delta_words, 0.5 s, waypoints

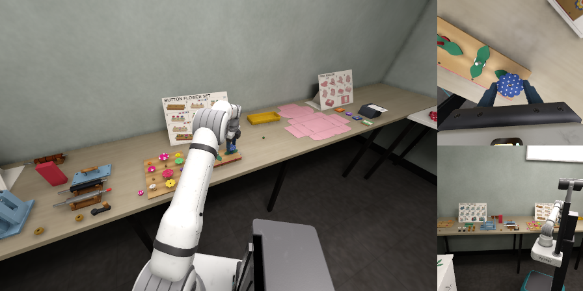R 74 614 746, 0 100 0, 51 0 86, 56. Base. Head -82 39. Camera 684, 0 63 78, 100 0 0

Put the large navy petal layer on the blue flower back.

R down 11 ccw 1 close 4 B501500500
